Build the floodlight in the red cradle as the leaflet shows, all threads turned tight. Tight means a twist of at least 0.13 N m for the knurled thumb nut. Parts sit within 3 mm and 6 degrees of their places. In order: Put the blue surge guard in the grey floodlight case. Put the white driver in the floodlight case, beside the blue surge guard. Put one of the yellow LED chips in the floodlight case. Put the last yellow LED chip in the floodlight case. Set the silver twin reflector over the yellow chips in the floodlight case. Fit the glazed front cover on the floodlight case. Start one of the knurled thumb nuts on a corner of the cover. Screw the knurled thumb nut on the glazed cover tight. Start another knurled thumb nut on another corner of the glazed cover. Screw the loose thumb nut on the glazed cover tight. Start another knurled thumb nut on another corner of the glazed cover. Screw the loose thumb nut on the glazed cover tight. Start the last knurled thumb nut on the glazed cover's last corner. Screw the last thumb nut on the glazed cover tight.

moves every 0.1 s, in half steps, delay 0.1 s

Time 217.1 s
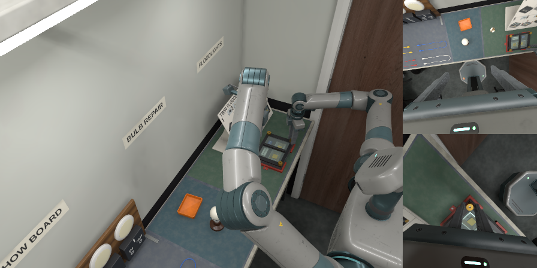C545 R601822553500600499513499401031e682742531 L527698430500600500549500587128e514657349

R501498499501482501500
R501496499501452501500
R501496499501416501500
R500496497500382500500
R500498497500362500500
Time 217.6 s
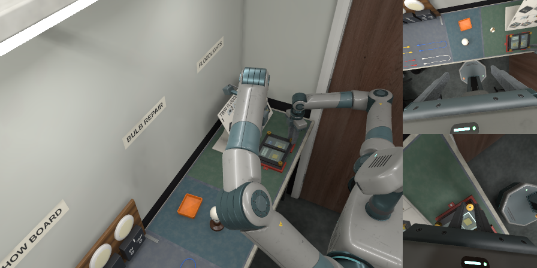C545 R601822553500600500540500408029e683742531 L527698430500600500549500587128e514657349

R500498497500350500500
R501498499500346500500
R501498499500344500500
R501498499501344499500
R500498497501344499500
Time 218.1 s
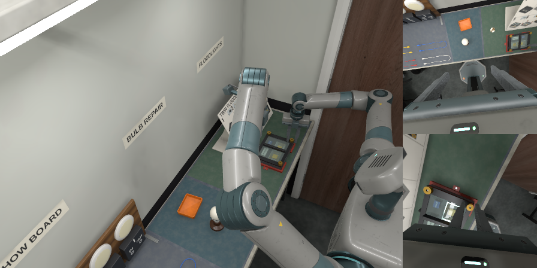C545 R601822553500600499600500496029e682742531 L527698430500600500549500587128e514657349

R500496497501344501500
R500496497500344500500
R503496497500344500500
R503498497500344500500
R501498499500344500500
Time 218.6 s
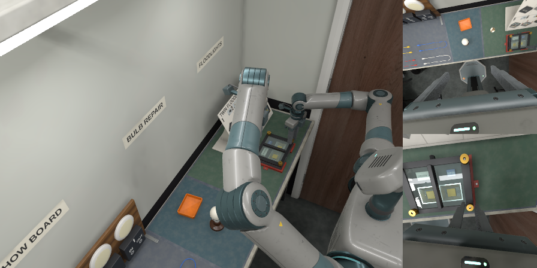C545 R601822553500600500561500579029e682742531 L527698430500600500549500587128e514657349

R500498497500344500500
R500496497501344501500
R500498497501344501500
R501496499501344501500
R500498497500344500500
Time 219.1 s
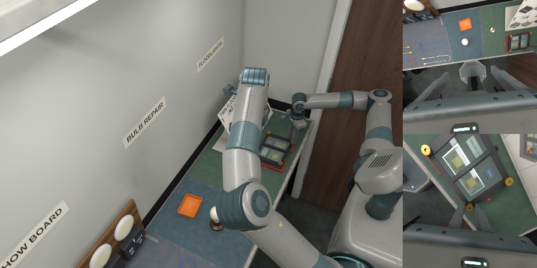C545 R601822553500600500461500592029e682742531 L526698430500600500549500587128e514657349

R501498499500342500500
R500498497500342500500
R501496499501344501500
R500496497501344501500
R501496499501344501500
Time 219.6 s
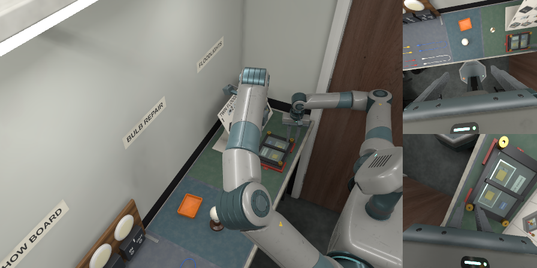C545 R601822553500600499400500510029e682743531 L526698430500600500549500587128e514657349

R500498497500344500500
R500498497500344500500
R500498497500358500500
R501498499501388501500
R501496499501426501486
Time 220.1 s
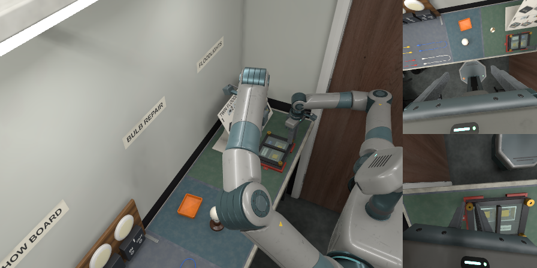C545 R601822553500600499440500420029e682743531 L526698430500600500549500587128e514657349

R503496497501460501500
R501496496500482500500
hold
R500498497500512500500
R500498497500542500493
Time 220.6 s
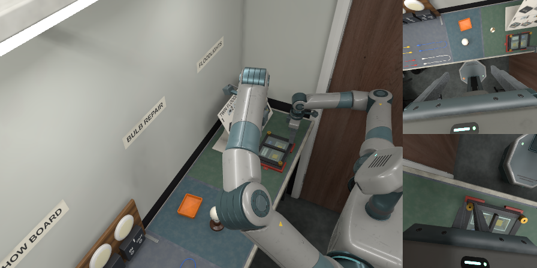C545 R601822553500600500461500408021e683742531 L526698430500600500549500587128e514657349

R500498497500578500504
R500498497500612500500
R500498497500634500500
R501498496500648500500
R501498496500652500500
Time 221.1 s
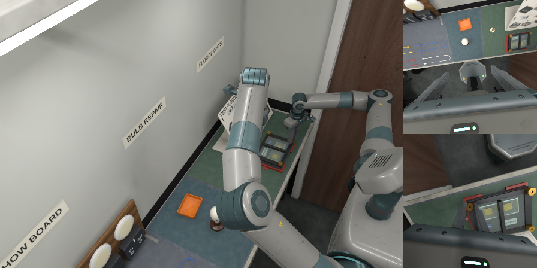C545 R601822553500600500415500447021e683743531 L527698430500600500549500587128e514657349

R501498496500656500500
R500498497500656500500
R499498496500656500500
R499498496500656500500
R499498496500656500500
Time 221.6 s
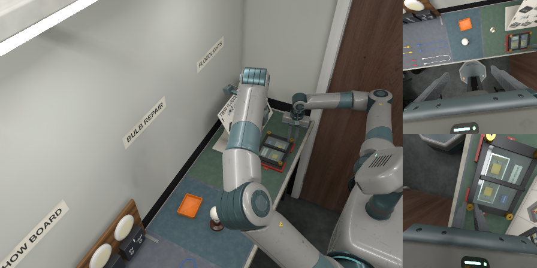C545 R601822553500600500412500548021e683743531 L527698430500600500549500587128e514657349

R499498496499656501500
R499498496499656501500
R499498496499656501500
R499498496499656501500e496498504
R497498497500656500500
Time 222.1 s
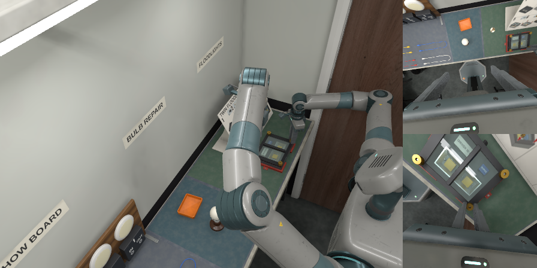C545 R601822553500600500510500600021e683743531 L527698430500600500549500587128e514657349

R497498497500656500500
R499498499500656500500
R499498499501658501500
R499498499501658501500
R499498499501658501500
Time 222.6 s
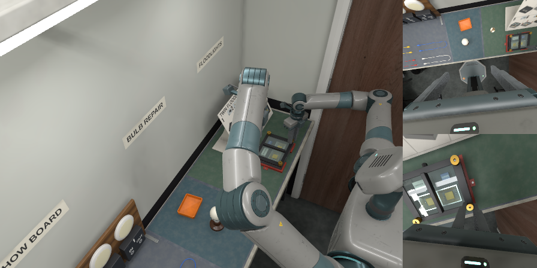C545 R601822553501600500592500540021e682743531 L526698430500600500549500587128e513657349

R499498499501656501500
R499496499501656501500
R499496499501656501500
R499496499501656501500
R499496499501656501500
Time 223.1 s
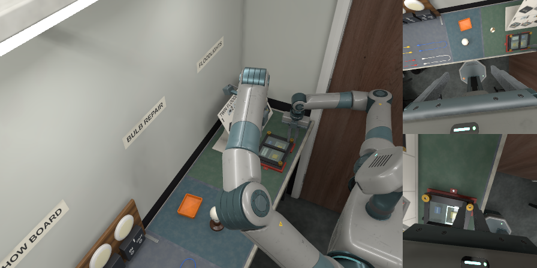C545 R601822553500600500579500439021e682743531 L527698430500600500549500587128e513657349

R500496497500646500500
R500496497500618500500
R500496497500584500500
hold
R500496497501522501500
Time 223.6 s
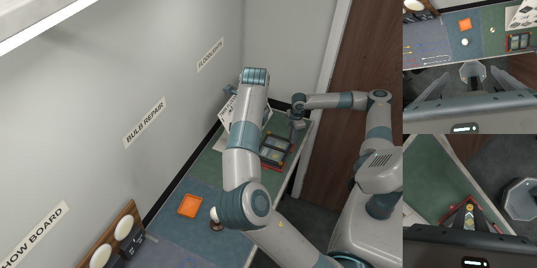C545 R601822553500600500516500401021e682743531 L527698430500600500549500587128e513657349

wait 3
R500496497500500500500
hold
hold
R500496497500500500510
R500498497500500500509
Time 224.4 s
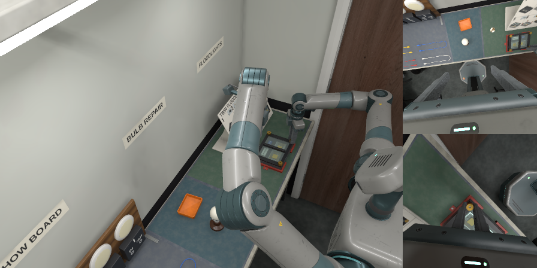C545 R601822553500600500513500401021e682743531 L527698430500600500549500587128e513657349

hold
hold
R503498497500492500500
R503498497500468500500
R501496499500436500500
R501496499500400500500
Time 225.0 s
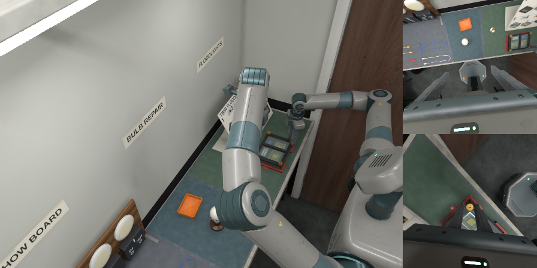C545 R601822553500600500518500402030e682743531 L527698430500600500549500587128e513657349

R501496499500374500500
R501498499500360500500
R500498497501352501500
R500498497501350501500
R500496497501348501500
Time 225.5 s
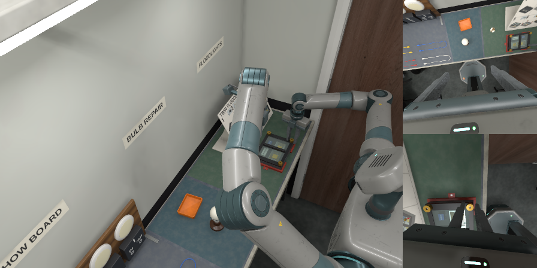C545 R601822553500600499583500444030e682743531 L527698430500600500549500587128e513657349

R501496499500348500500
R501496499501348499500
R501498499501350499500
R500498497500350500500
R501498496500350500500
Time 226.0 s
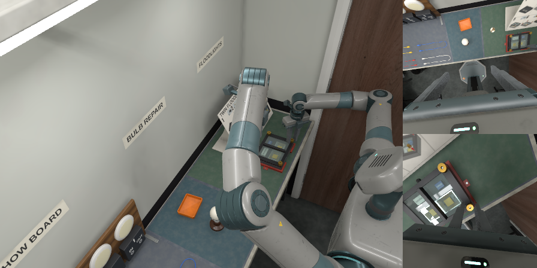C545 R601822553500600500586500552030e682743531 L526698430500600500549500587128e513657349

R501496496500348500500
R501496499500348500500
R501496499500348500500
R500498497501348501500
R500498497501358501500
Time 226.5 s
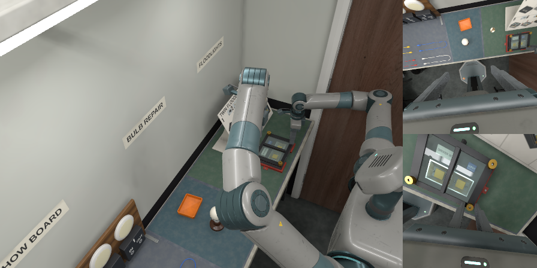C545 R601822553500600499510501599030e682743531 L527698430500600500549500587128e513657349

R500498497501388501500
R501498499500422500484
R501498499500456500500
hold
hold
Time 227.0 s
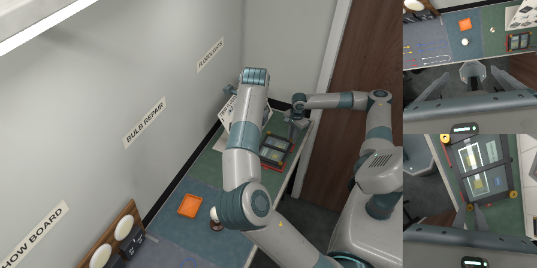C545 R601822553500600499441500580021e682743531 L527698430500600500549500587128e513657349

R501498499500506500500
R501498499501534499490
R501498499501566499500
R501498499500602500500
R500498497500628500500
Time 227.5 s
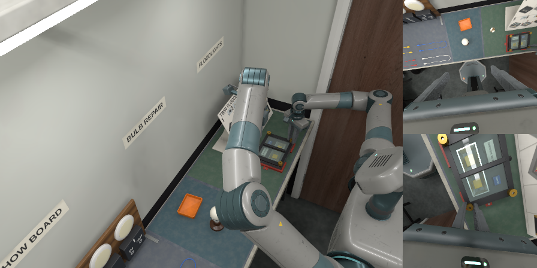C545 R601822553500600499451500587021e682743531 L527698430500600500549500587128e513657349

R500496497500644500500
R500496497500650500500
R500496497500652500500
R500496497500654500500
R501496496500654500500
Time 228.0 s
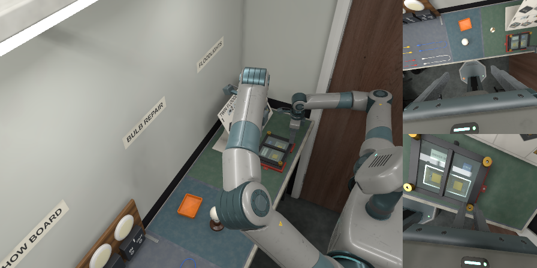C545 R601822553500600500541500591021e682743531 L527698430500600500549500587128e513657349

R501496496500654500500
R501496496500654500500
R501496496500644500500
R500496497500614500500
R500496497500584500500
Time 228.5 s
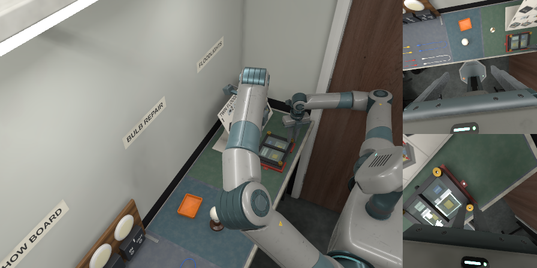C545 R601822553500600500599500511021e683743531 L527698430500600500549500587128e513657349

R499496496500564500500
R499496496500554500500
R500496497500538500500
hold
hold
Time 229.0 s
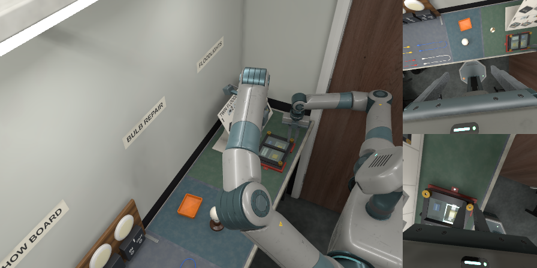C545 R601822553500600500593500463021e682743531 L527698430500600500549500587128e513657349

hold
hold
R500496497500522500500
R500496497500540500500
R500496497500540500500
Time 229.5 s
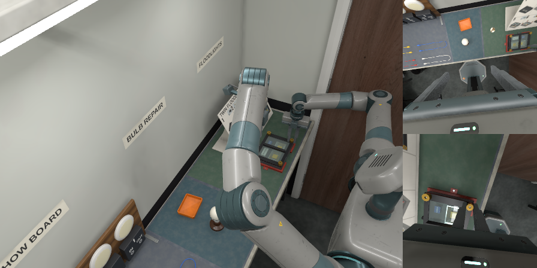C545 R601822553500600500590500457021e682743531 L527698430500600500549500587128e513657349

hold
hold
R500498497501506501500
hold
hold
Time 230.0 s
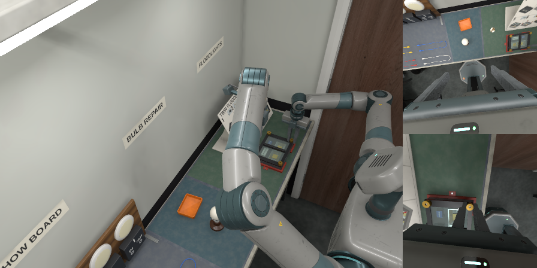C545 R601822553500600500583500444020e682743531 L527698430500600500549500587128e513657349

hold
R500498497500502500511
hold
hold
hold
hold
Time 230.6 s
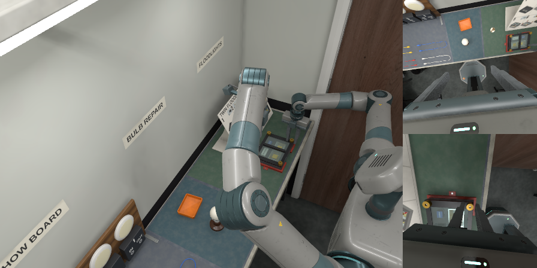C545 R601822553500600500582500443031e682743531 L526698430500600500549500587128e513657349

hold
R500480497
R499460499
R486420500
R472386503500500500540e475510511
R445368504500500500540e439534521
R425368507500498500540e405548529
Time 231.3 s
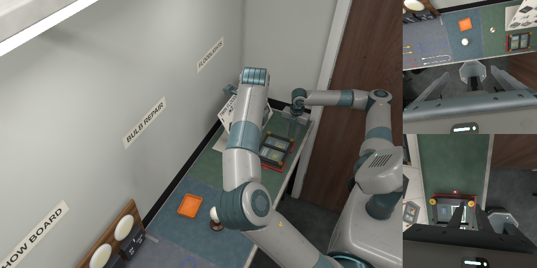C545 R598810554500600500582500443064e679744532 L527698430500600500549500587128e513657349

R425392507500498500518
R436416507
R458444503
R475464500e459504510
R487480499e477496506
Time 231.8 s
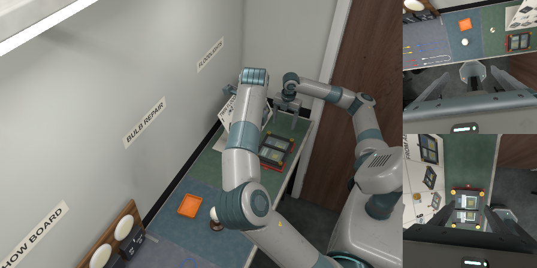C545 R586792555500600499583500444089e664750537 L526699430500600500549500587128e514657349

Re492492503
hold
hold
hold
R500496497
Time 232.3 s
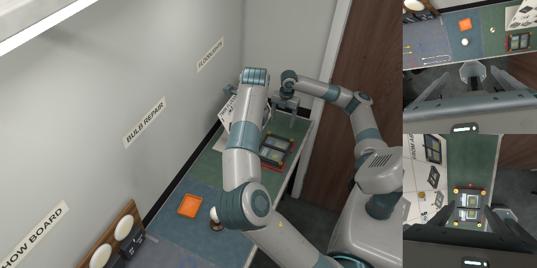C545 R584791555500600500583500444089e664749537 L527698430500600500549500587128e514657349

hold
hold
hold
hold
hold
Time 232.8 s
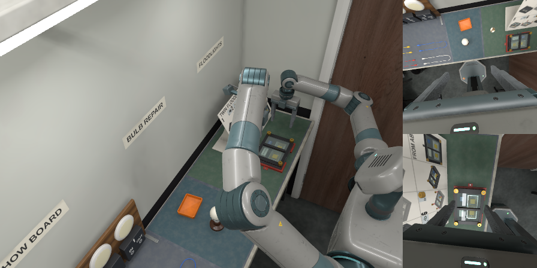C545 R584791555500600500583500444089e663749537 L527698430500600500549500587128e514657349

hold
hold
hold
hold
hold
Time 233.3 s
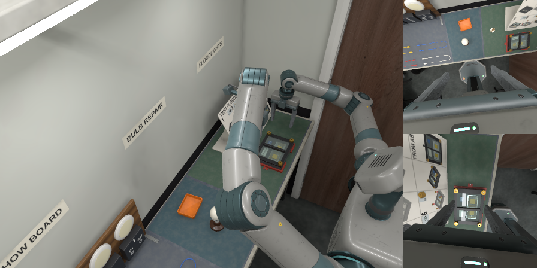C545 R584791555500600500583500444089e663749537 L526698430500600500549500587128e514657349

done
